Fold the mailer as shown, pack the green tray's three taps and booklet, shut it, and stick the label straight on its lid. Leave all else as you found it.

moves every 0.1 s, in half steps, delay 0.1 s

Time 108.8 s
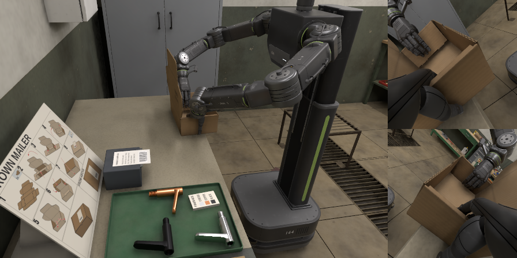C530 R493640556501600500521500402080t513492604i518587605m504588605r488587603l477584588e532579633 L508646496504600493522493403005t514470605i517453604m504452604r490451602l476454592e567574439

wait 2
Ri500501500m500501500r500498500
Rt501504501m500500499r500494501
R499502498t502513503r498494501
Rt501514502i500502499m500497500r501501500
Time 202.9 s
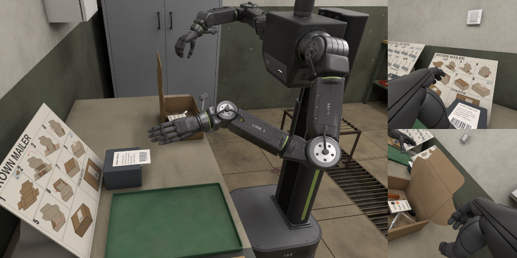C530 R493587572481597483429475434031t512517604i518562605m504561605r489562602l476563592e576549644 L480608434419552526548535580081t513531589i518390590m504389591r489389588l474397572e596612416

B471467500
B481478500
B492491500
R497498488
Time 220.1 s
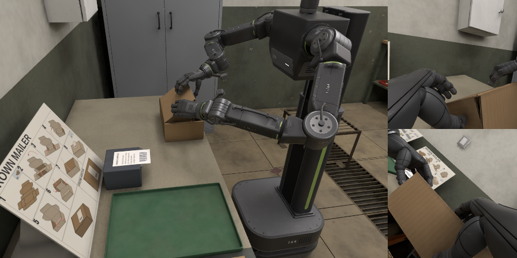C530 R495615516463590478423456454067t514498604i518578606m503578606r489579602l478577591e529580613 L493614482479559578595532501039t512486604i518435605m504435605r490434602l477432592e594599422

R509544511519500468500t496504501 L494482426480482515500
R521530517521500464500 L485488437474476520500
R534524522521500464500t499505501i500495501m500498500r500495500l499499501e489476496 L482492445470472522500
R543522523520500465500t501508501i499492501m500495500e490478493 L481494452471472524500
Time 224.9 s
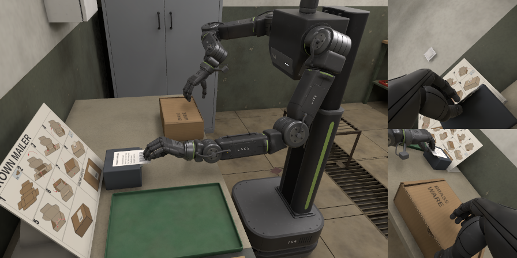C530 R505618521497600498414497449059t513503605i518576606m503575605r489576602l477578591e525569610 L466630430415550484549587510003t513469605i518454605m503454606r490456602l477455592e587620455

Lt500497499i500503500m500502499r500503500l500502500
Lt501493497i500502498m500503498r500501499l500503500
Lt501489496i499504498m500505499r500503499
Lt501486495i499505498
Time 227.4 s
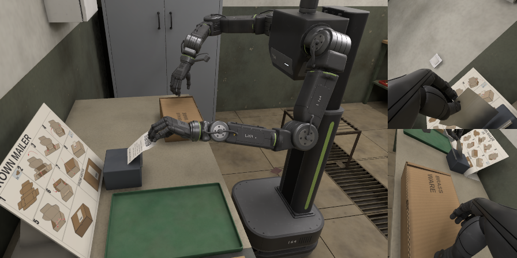C530 R490615533504599510444511418059t513503605i518576606m503575605r489576602l477578591e527560618 L472610431415550483549587510000t513465604i517456605m504456605r490459601l476459592e594620448

R447486543512454493500 L554450588499500498500
R449486542512456493500 L541474613
R462488532508466494500 L529492629501502497500
L525500635501502497500e505532590
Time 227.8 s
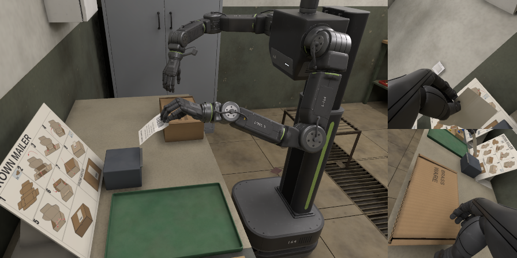C530 R480613540505598518468519407059t513503605i518576606m503575605r489576602l477578591e525558616 L480600443416551483550586510000t513465604i517456605m504456605r490459601l476459592e600622450

L525502635500500496500e505522575
L525500635500500496500e501514556
R503498501 L525502635e497508538
L523502636501502497500e491504528
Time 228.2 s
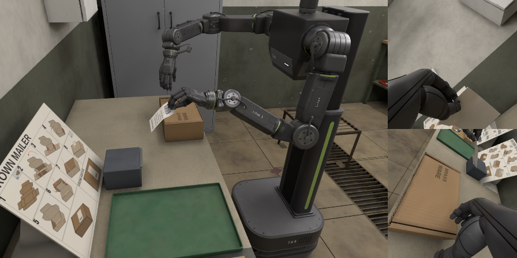C530 R477612543505598521476521405059t513503605i518576606m503575605r489576602l477578591e525558614 L484601468417553483552585510000t513465604i517456605m504456605r490459601l476459592e601627465

L523502636501502497500e483502521
L523502636503502497500e472498517
L524502634502500495500e462494513
L524502634e451488513
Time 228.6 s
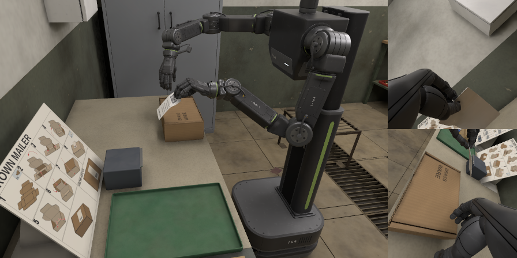C530 R477612543505598521476521405059t513503605i518576606m503575605r489576602l477578591e525558614 L488602491418555484554584511000t513465604i517456605m504456605r490459601l476459592e597627469

L524502634500500496500e442486517
L525504631e449488538
L520502599501502497500
L512500556
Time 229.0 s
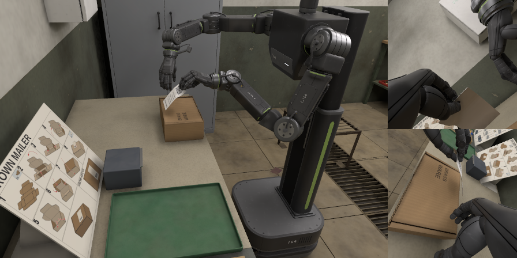C530 R477612543505598521476521405059t513503605i518576606m503575605r489576602l477578591e525558614 L491602514419557483555582511000t513465604i517456605m504456605r490459601l476459592e589626474

L506498519
hold
hold
hold
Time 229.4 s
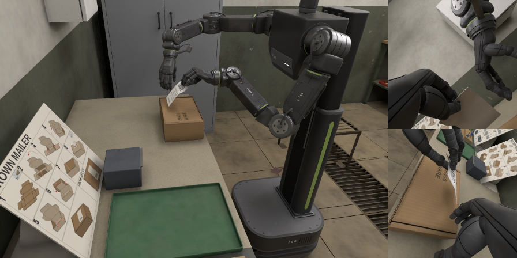C530 R477612543505598521476521405059t513503605i518576606m503575605r489576602l477578591e525558614 L492602518419557484556582511000t513465604i517456605m504456605r490459601l476459592e589626476

hold
hold
hold
L503500497
hold
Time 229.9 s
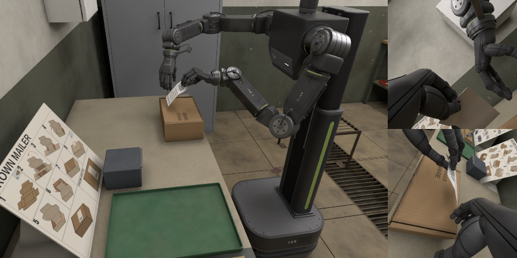C530 R477612543505598521476521405059t513503605i518576606m503575605r489576602l477578591e525558614 L492602518419557485556582511000t513465604i517456605m504456605r490459601l476459592e589626476

hold
hold
L499514498t500493498i500506498
L497530499
L499544498
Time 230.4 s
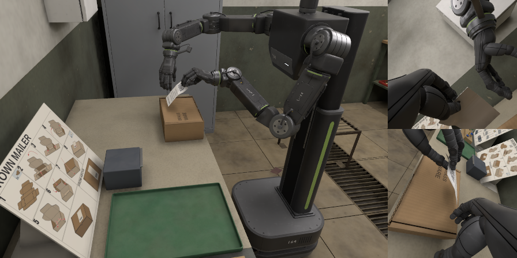C530 R477612543505598521476521405059t513503605i518576606m503575605r489576602l477578591e525558614 L492604518419557484556582511000t513465604i518456605m504456605r490459601l476459592e590626475

L504546500499500503500
L513546501
L521544502498500505500
L526542504499500507500
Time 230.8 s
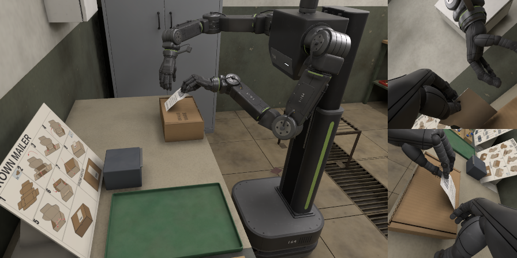C530 R477612543505598521476521405059t513503605i518576606m503575605r489576602l477578591e525558614 L493611518419556484555583511000t513465604i518456605m504456605r490459601l476459592e593627475

L526542504498500510500
L525544502498500510500e519504487
L523542503500500509500
L516530502
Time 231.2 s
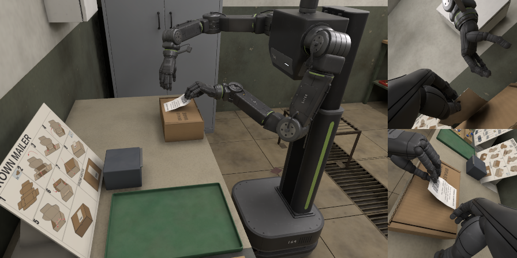C530 R477612543505598521476521405059t513503605i518576606m503575605r489576602l477578591e525558614 L496619519416552483551586510000t513465604i518456605m504456605r490459601l476459592e597628473

L509516500500500504500
hold
hold
hold
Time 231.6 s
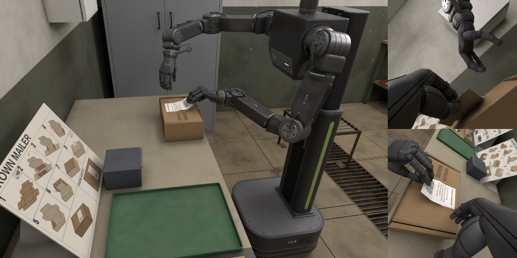C530 R477612543505598521476521405059t513503605i518576606m503575605r489576602l477578591e525558614 L498622519415550483549587509000t513465604i518456605m504456605r490459601l476459592e598628472

R508504468 L502498499500502500500
R511510436
R515518415 L504498500500504500500
R514524413 L504498498500504500500
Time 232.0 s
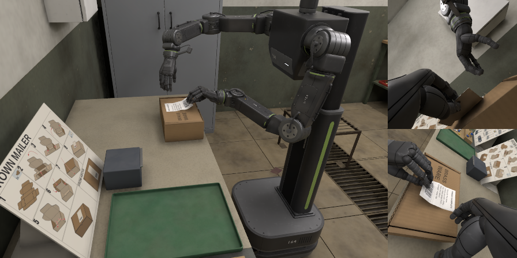C530 R478613539505598521476521405059t513503605i518576606m503575605r489576602l477578591e524559612 L498622519415550484549587509000t513465604i518456605m504456605r490459601l476459592e598628472

R512530429e484510444
R511536445 L503498501
R509538461
R508538473
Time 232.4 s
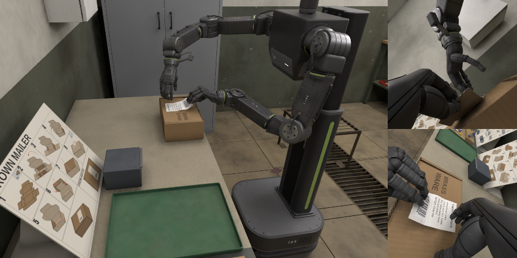C530 R480619526505598521476522405059t513503605i518576606m503575605r489576602l477578591e520561601 L498621519414550485549587508000t513465604i518456605m504456605r490459601l476459592e598628471

R506534484
R503526492
R503516497
hold
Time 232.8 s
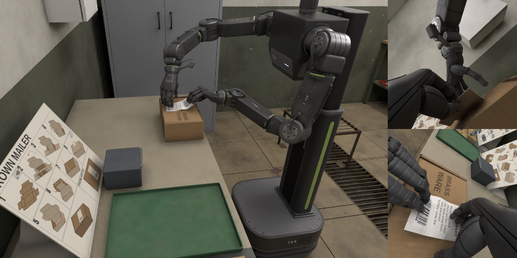C530 R480623523505598520476521405059t513503605i518575606m503574605r489576602l477578591e520563599 L498621519414550485549587508000t513465604i518456605m504456605r490459601l476459592e598628472

Rm500502500
hold
Ri500502499m500503500
hold
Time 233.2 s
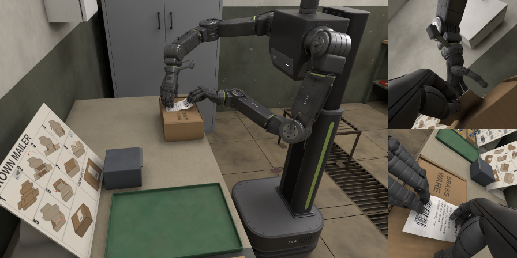C530 R480624523505598519476520405058t513503605i518574606m503574605r489576602l477578591e520564599 L498621519414550485549587508000t513465604i518456605m504456605r490459601l476459592e598628472

Lt500496499i500503499m500502499
Ri500503500m500504501 Lt499500500i500501500m500501500
Lt500501500i500499500m500499500r500499500l500499500
Lt500502500i500498500m500498500r500498500l500498500
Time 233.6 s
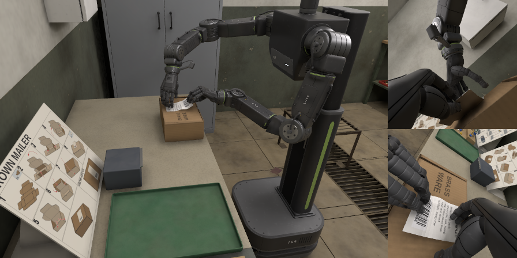C530 R480624523504598519476520405058t513503605i518574605m503574604r489576602l477578591e520564599 L498621519414550485549587508000t512466604i518456605m504456606r490459601l476459592e598628472

Rm500505502 Lt500502500i500497500m500497500r500497500l500497500
Lt500503500i500497500m500497500r500496500l500496500
Ri500503501 Lt500509500i500492500m500492500r500490501l500490500
Lt500510500l500489500
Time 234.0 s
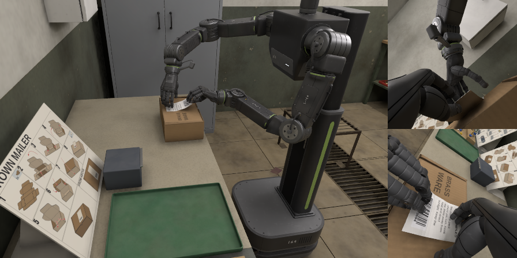C530 R480624523504598519476520405059t513503605i518575605m503574605r489576602l477578591e520564599 L498621519414550485549587508004t513469604i518453605m504453605r490455601l477455592e598628472

Ri500503500m500506501 Lt500509500r500493501
Lt500506499l500495500
Lr500498500
Rm500507501
